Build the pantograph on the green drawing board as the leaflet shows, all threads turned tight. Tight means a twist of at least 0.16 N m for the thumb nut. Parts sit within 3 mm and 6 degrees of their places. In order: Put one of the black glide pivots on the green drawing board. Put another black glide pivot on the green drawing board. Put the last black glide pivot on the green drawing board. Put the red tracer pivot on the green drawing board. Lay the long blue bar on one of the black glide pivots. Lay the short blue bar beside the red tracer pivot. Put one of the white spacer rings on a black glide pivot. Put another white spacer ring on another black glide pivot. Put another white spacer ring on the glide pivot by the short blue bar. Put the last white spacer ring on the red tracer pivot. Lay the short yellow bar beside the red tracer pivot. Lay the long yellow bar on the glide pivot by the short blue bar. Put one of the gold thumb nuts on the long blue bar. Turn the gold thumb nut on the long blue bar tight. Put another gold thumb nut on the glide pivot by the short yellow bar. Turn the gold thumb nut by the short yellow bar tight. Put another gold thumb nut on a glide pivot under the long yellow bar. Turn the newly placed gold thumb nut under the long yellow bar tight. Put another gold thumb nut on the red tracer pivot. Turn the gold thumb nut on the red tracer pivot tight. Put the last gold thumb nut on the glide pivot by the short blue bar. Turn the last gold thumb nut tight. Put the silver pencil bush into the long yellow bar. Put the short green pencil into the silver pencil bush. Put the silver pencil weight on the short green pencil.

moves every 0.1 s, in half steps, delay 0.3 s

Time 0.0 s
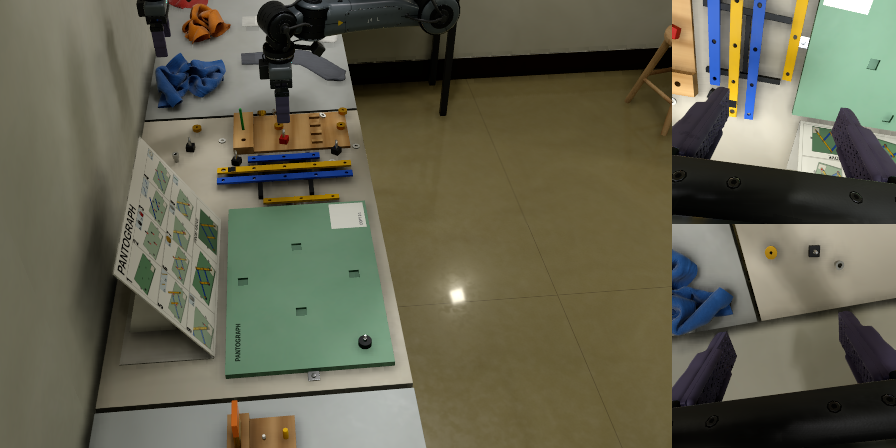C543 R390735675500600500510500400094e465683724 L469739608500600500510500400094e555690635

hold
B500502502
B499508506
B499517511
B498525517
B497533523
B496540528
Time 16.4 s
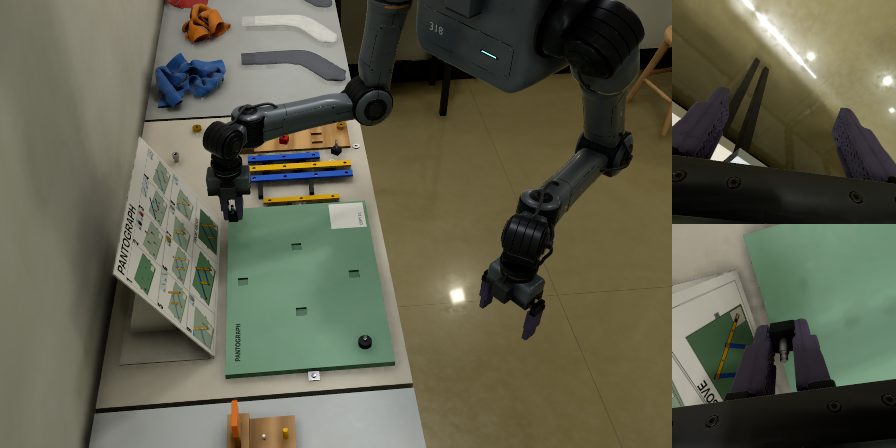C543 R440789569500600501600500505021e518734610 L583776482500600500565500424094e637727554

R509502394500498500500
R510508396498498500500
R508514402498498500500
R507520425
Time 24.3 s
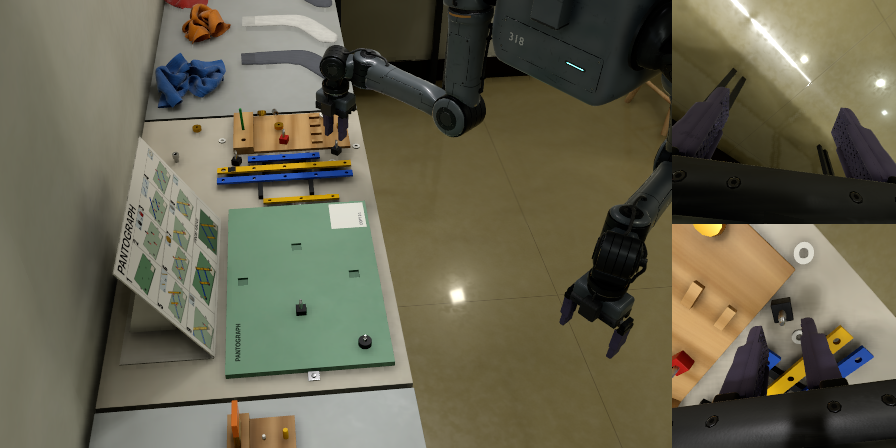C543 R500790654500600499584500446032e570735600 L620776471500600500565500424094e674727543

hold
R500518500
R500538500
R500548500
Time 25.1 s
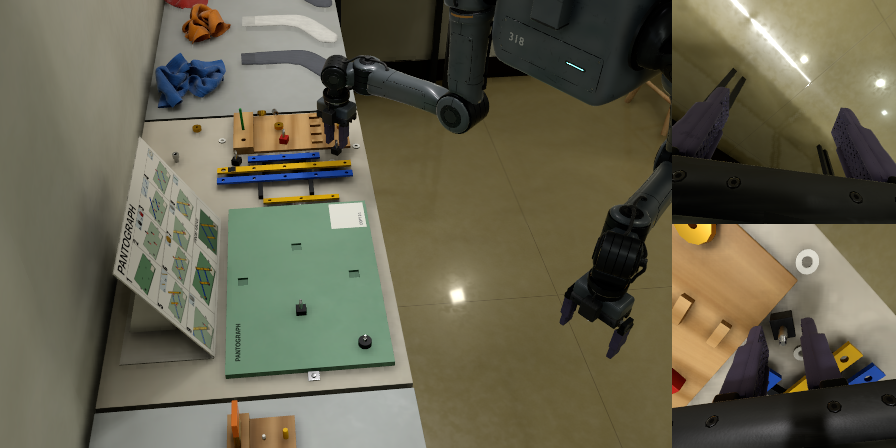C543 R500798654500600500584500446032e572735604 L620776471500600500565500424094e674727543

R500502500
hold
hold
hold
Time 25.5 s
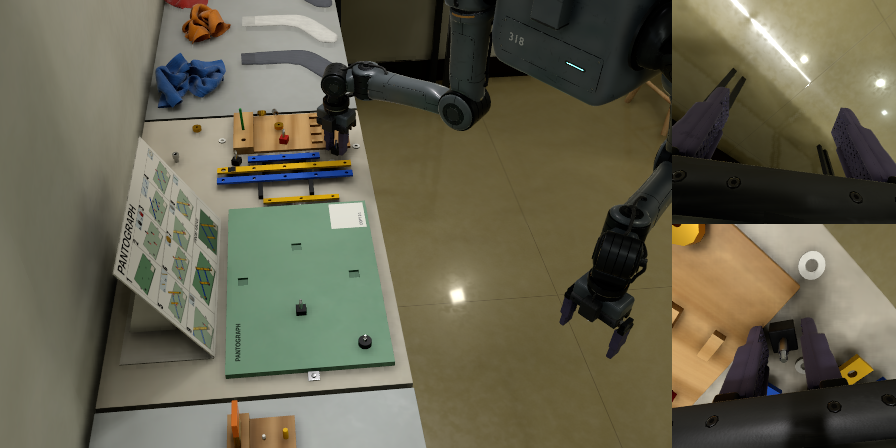C543 R500803654500600500584500446032e574735607 L620776471500600500565500424094e674727543

R502500500500500500468
hold
hold
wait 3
R500496500
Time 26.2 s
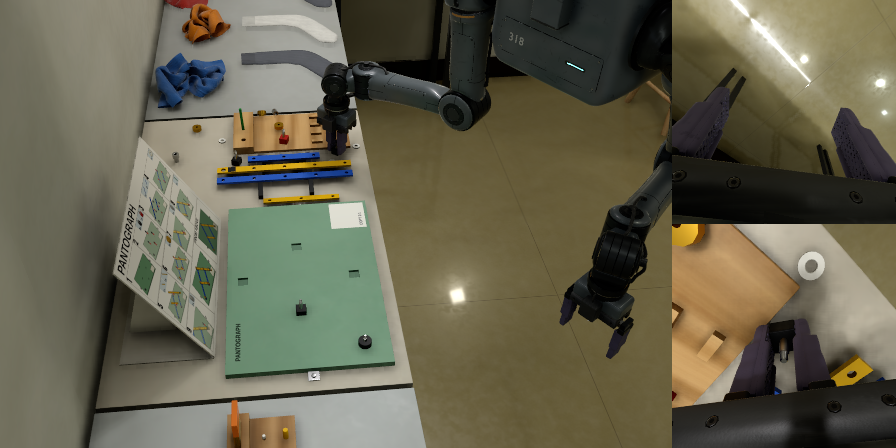C543 R500803654500600500584500446021e574735607 L620776471500600500565500424094e674727543

R498476496
R495454489500498500500
R481452458500494500500
R469462429500488500500
R463480410500486498500
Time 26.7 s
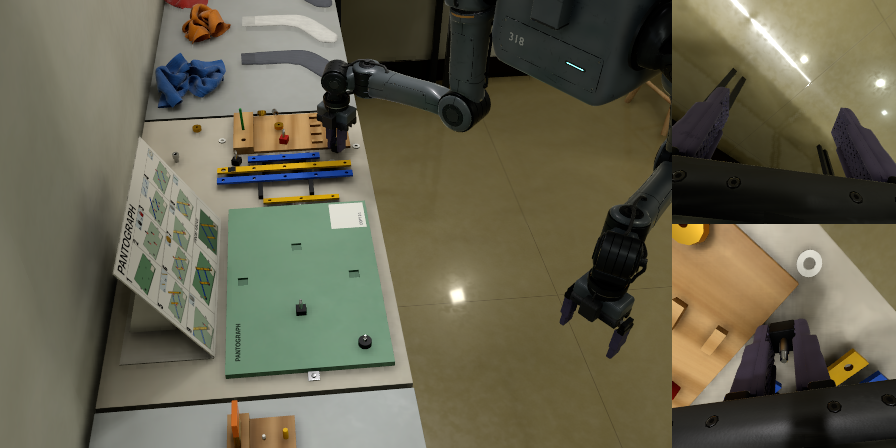C543 R500799654500600500584500446021e573735606 L620776471500600500565500424094e674727543

R460494404500486498500
R458500404500484500500
R458500404498484502500
R458500402498486500500
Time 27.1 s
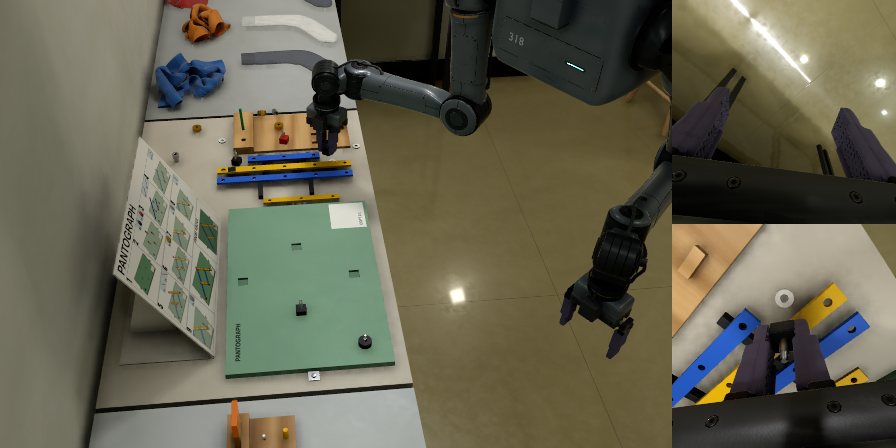C543 R493792637501600500589500454021e574735602 L620776471500600500565500424094e674727543

R458500402500486500500
R458500404500484500500
R460500404498484500500
R460500402498486500500
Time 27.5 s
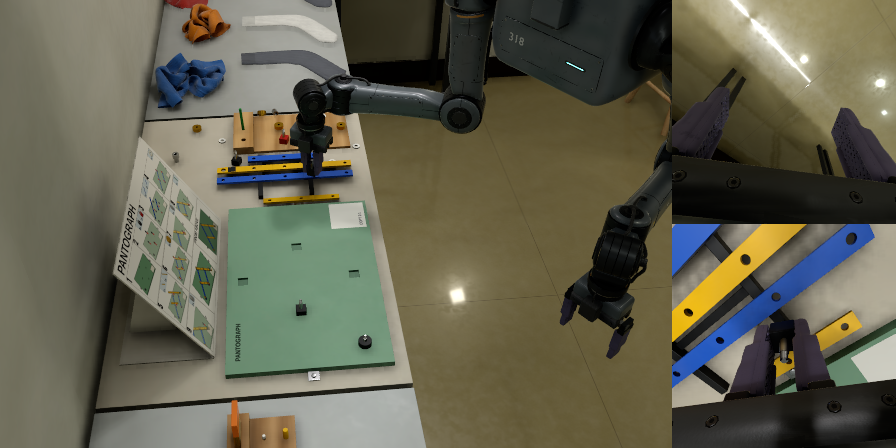C543 R484792616500600501593500464021e572735605 L620776471500600500565500424094e674727543

R458500402498486500500
R458500404498484500500
R460498404500484502500
R460498404500486502500
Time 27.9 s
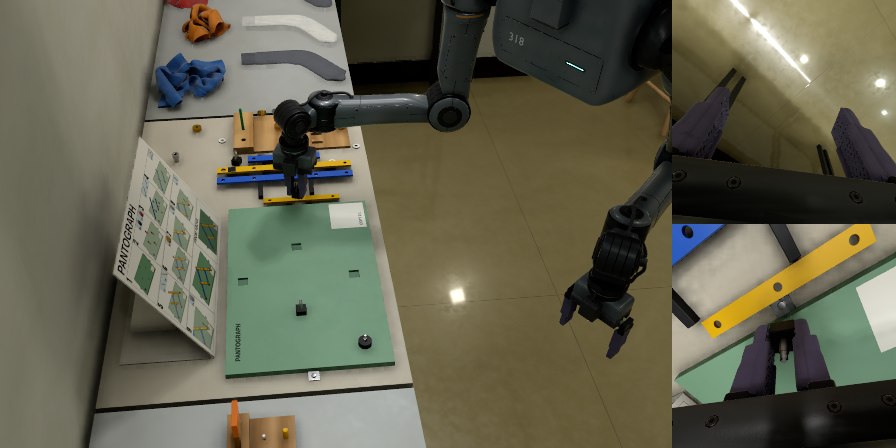C543 R475792594501600501597500476021e564735606 L620776471500600500565500424094e674727543

R460500404498486500500
R458500402498484500500
R458498402498484500500
R460498402500486500500
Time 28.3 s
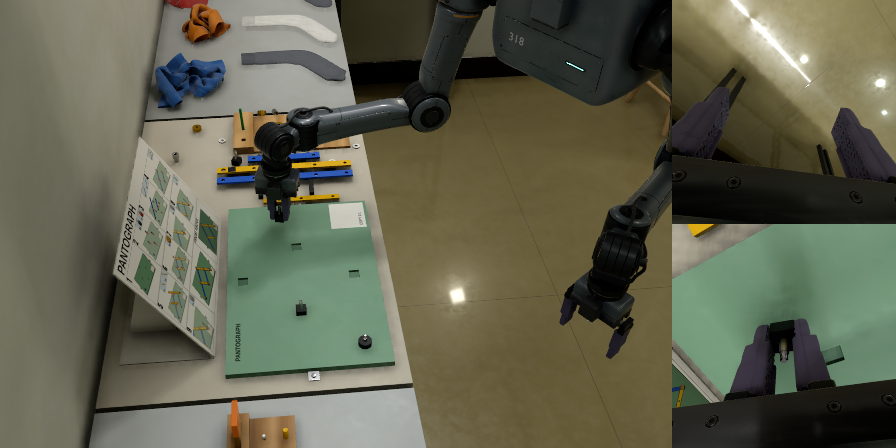C543 R466792572500600501599500487021e551734604 L620776471500600500565500424094e674727543

R460500402500486500500
R460500406498486500500
R461502412498486502500
R471506429498488502500
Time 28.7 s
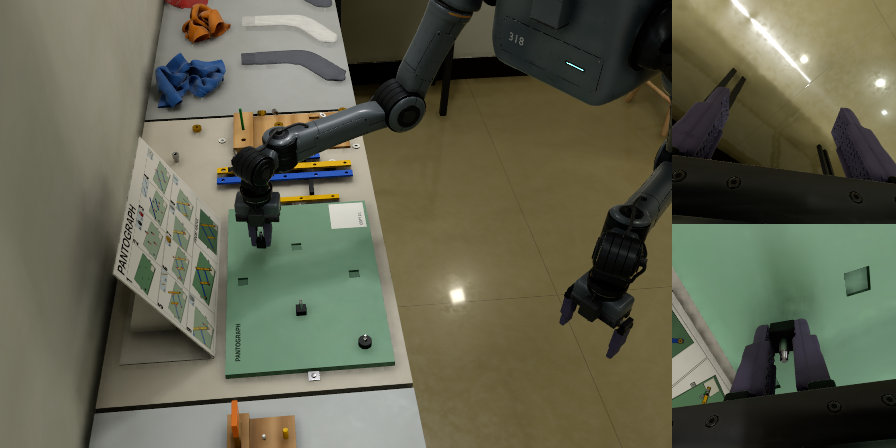C543 R457792550500600501600500499021e535728596 L620776471500600500565500424094e674727543

R480508452498492500500
R491506477500496500500
R497500492
hold
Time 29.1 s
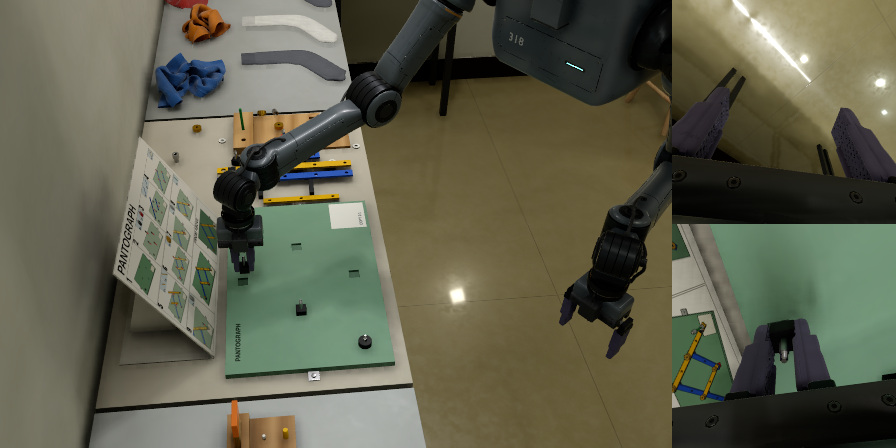C543 R449793533500600500600500509021e521717585 L620776471500600500565500424094e674727543

hold
hold
R500516502
R500530502
R498528502
